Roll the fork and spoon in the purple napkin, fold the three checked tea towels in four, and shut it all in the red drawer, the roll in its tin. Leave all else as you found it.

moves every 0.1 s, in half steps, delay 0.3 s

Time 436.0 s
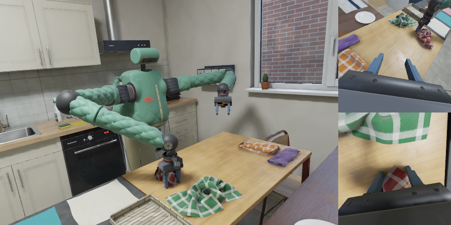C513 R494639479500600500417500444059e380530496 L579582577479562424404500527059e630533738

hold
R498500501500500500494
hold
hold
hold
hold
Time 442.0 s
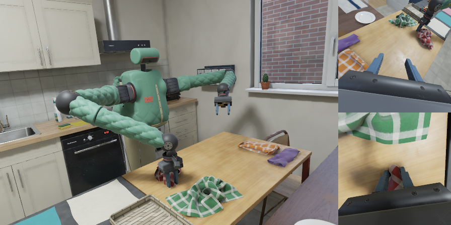C513 R494639479500600499417500444031e380530496 L579582577479562424404500527059e630533738

hold
hold
hold
R498500501500500500493
hold
hold
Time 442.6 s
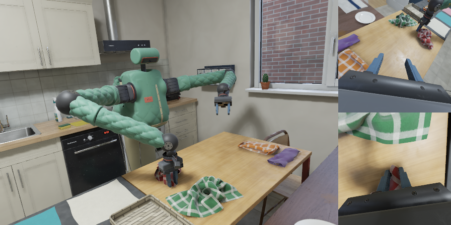C513 R494639479500600500417500444025e380530496 L579582577479562424404500527059e630533739

hold
R497500500499500498493
hold
R497500500500500500500
hold
R498500501500500500494
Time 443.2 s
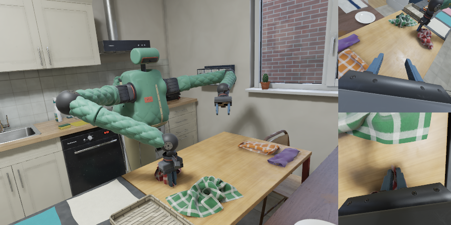C513 R494639479500600499417500444011e380530496 L579582577479562424404500527059e630533738

R498498501500500500494
hold
R498500501
hold
hold
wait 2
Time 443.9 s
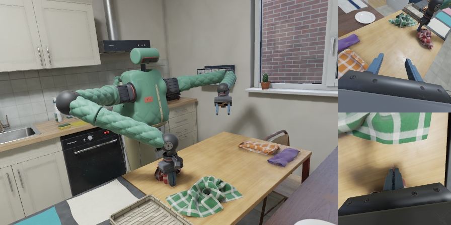C513 R494639479500600500417500444003e380530496 L579582577479562424404500527059e630533738

hold
hold
hold
hold
R498498501
hold
hold
R498500501
hold
hold
hold
hold
hold
hold
hold
hold
hold
hold
hold
hold
hold
hold
hold
hold
hold
R498498501
hold
R498500501
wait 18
R497490503
R497480503
R497470503
R497464505
R497456505
R497448505
R497444505e500478503
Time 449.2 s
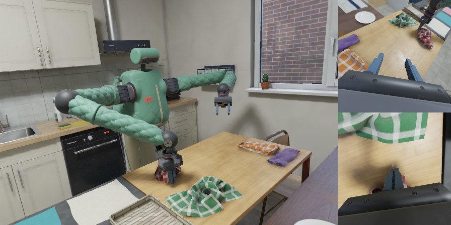C513 R494635479500600500417500444003e379529496 L579582577479562424404500527059e630533739

R497440508
R499428520500496500500
R499416533500492500500
R499408538500490500500e495468507
R499410538500490500500e498466507
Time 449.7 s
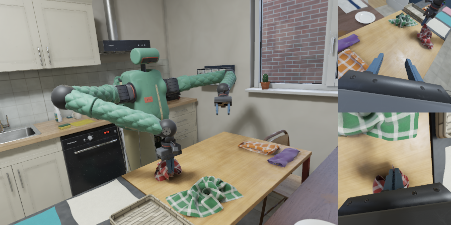C513 R494621481500600500417500444003e375524498 L579582577479562424404500527059e630533739

R502410538500492500500e502468506
R502412538500492500500e502470506
R502408538500490500500e505470506
R499410538501490502500e504466507
R499410538501490502500
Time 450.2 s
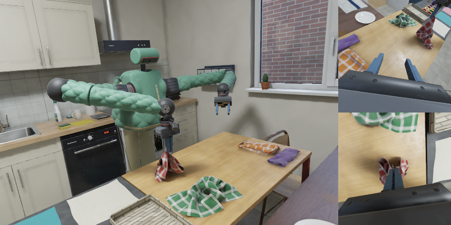C513 R494600490501600499422500438003e370515500 L579582577479562424404500527059e630533739

R503412537500490500500
R521416533499490498500
R537424526495488497500
R544430526495488497500e549458502
R547428526495488497500
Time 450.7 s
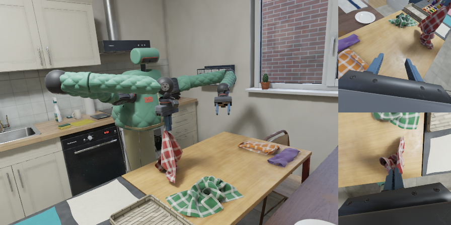C513 R495574500501600499429500430003e368506503 L579582577479562424404500527059e630533738

R547426526492486497500
R544428526492486497500
R542428524493488495500
R545428524493488495500
R545428524493488495500e553462509
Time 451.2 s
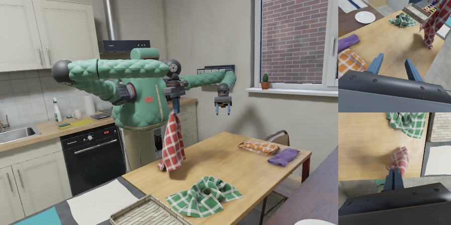C513 R507557506503600494436497423003e378495504 L580582577479562424404500527059e630533738

R545428524493486495500e552462510
R544426526493486495500e552464510
R542428524493488498500e552468510
R542428524492488497500e553468512
R542428524493486495500e552470513
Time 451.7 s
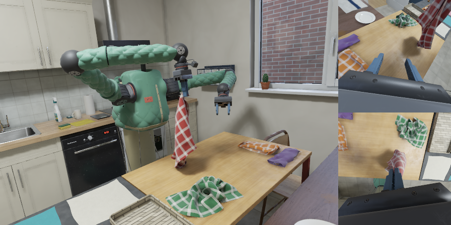C513 R521536513509599487447494415003e389485507 L580582577479562424404500527059e630533738

R545428524493486495500
R542428524493488495500
R537438521495490497500
R529448517495492497500
R521462511496492498500
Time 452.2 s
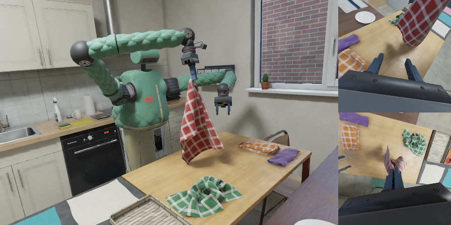C513 R534518519513597482457489410003e400475511 L580582577479562424404500527059e630533738

R514472509497494497500
R505484506
R498492501
hold
hold
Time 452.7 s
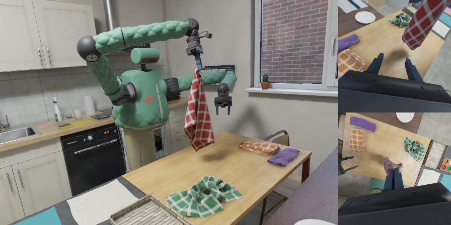C513 R541507523517596480463487408003e407470514 L580582577479562424404500527059e630533738

hold
hold
hold
R493498501
hold
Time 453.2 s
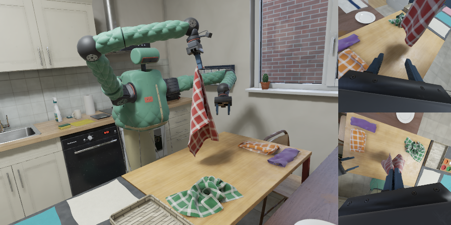C513 R541507523517596480463487408003e407470514 L580582577479562424404500527059e630533738

hold
hold
hold
hold
hold
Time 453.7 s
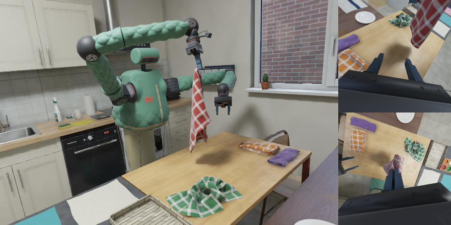C513 R541507523517596480463487408003e407470514 L580582577479562424404500527059e630533738

hold
hold
hold
hold
hold
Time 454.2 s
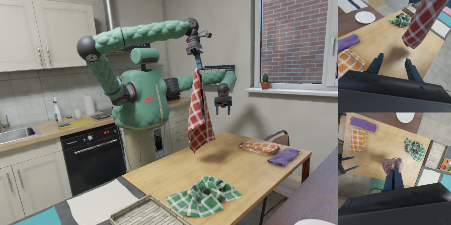C513 R541507523517596480463487408003e407470514 L580582577479562424404500527059e630533738

hold
hold
hold
hold
hold
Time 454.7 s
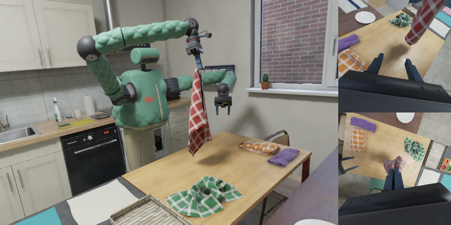C513 R541507523517596480463487408003e407470514 L580582577479562424404500527059e630533738

hold
hold
hold
hold
hold
